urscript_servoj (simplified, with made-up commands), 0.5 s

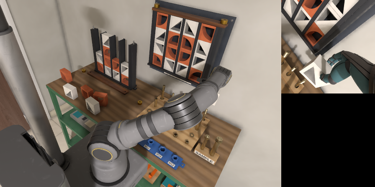R joints 59 54 65 75 -41 35 -10, 639 -144 1044, 15 2 -99, 98 16 15, 35, tips 13 23 104, 17 70 105, 4 70 105. Torso joints 578. Base. Camera -170 -299 1599, 62 47 -63, 63 -78 4
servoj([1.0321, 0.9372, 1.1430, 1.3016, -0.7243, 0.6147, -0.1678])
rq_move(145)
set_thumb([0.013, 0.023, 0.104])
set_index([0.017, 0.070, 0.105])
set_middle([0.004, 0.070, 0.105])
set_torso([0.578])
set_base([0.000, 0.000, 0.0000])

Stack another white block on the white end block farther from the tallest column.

servoj([0.9051, 0.6135, 1.1467, 1.4252, -0.6847, 0.6943, 0.2617])
rq_move(191)
set_thumb([0.015, 0.044, 0.097])
set_index([0.017, 0.056, 0.103])
set_middle([0.004, 0.063, 0.104])
